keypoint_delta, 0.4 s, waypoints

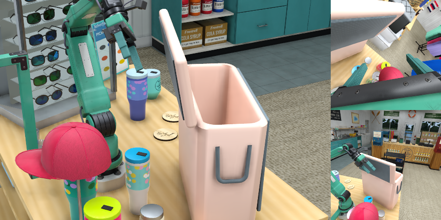R -87 548 1414, 35 68 -64, -23 -60 -77, 110. Camera 1917, 0 44 90, 100 -1 0

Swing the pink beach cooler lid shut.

R517455543461513491617473551
